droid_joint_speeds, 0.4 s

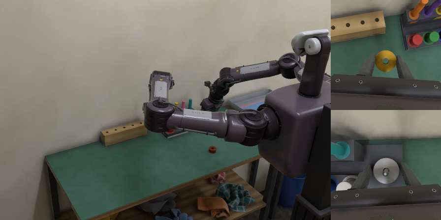R joints 97 5 -121 61 -50 1 144, 686 -33 34, 42 5 -91, 12 -99 0, 64. L joints 101 63 -100 96 -66 -4 111, 592 316 128, 41 -9 -91, -22 -98 0, 44. Torso joints 664. Base. Camera -765 1017 1038, 76 -43 -49, -47 -88 4

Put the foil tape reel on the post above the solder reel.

[0.19, 0.07, 0.12, 0.11, -0.19, 0.09, -0.03, 0.42, -0.03, -0.13, 0.04, 0.04, -0.03, -0.06, 0.16, 0.64, 0.000, 0.000, 0.000, 0.000]
